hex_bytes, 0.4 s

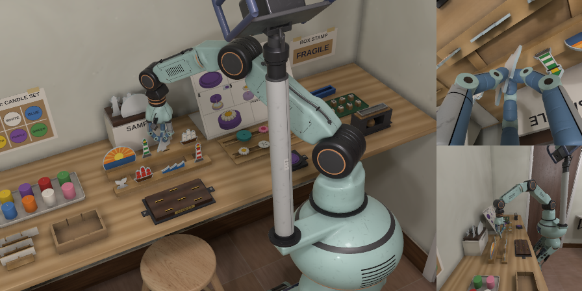R -246 1124 1458, 0 100 0, -82 0 57, 0, tips 0 -9 146, 5 5 144, -5 5 145. Base. Camera 1250, -3 62 78, 100 4 0

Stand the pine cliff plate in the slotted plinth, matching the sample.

9A46E27D181B811165BD78008008008008008008068017E2800800800
